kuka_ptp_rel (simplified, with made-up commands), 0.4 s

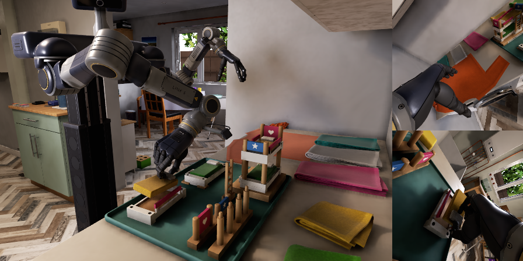R joints 5 100 -123 71 100 -110 139, 454 -159 72, -33 -15 -93, 7 -99 14, 12, tips 17 28 107, 17 64 108, 6 45 62, -10 42 56, -22 41 51. L joints 96 85 -41 101 91 -102 3, 351 455 310, 0 0 -100, -100 0 0, 96, tips 15 12 123, 21 -106 124, 4 -106 125, -13 -107 122, -28 -104 102. Torso joints 617. Base. Camera 888 -669 374, -53 81 -25, 84 54 -1

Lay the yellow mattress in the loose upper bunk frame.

R: PTP_REL {A1 -0.61, A2 -0.77, A3 -0.20, A4 -1.76, A5 -0.57, A6 0.02, A7 -0.92}
R: GRIP(0.0)
L: PTP_REL {A1 -0.03, A2 -0.04, A3 -0.07, A4 -0.13, A5 -0.07, A6 0.04, A7 -0.11}
